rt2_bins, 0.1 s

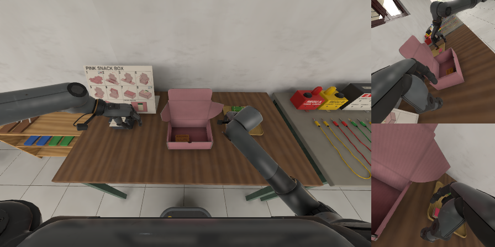R 517 -217 899, 0 0 -100, 99 -16 0, 40, tips 17 8 124, 27 85 125, 6 44 75, -13 40 67. L 477 233 975, 7 -20 -98, -33 92 -21, 19, tips 17 -22 124, 26 -71 125, 6 -44 75, -13 -40 67. Base. Head 0 52. Camera 125 0 1426, 62 0 -78, 0 -100 0

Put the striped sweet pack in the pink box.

0 138 114 123 128 128 127 147 128 128 128 128 128 128 128 128 128 128 128 128 128 128 128 128 128 128 205 128 128 128 128 128 128 128 128 128 128 128 128 128 128 128 128 128
